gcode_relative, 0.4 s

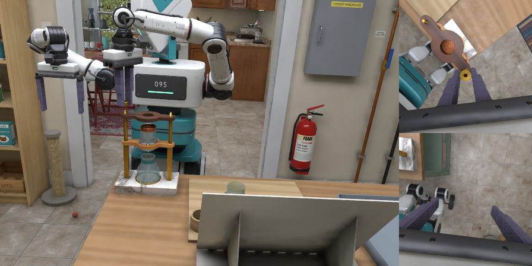R 279 -341 232, 0 0 -100, 0 -100 0, 128. L 392 -75 308, 0 0 -100, 89 -45 0, 27. Base. Camera 1418 216 608, -93 -4 -36, -6 100 5

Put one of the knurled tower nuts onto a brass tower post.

T2 G91 G1 X0.4 Y-0.1 Z-20.1 A0.2 B0.7 C0.0 S15.7
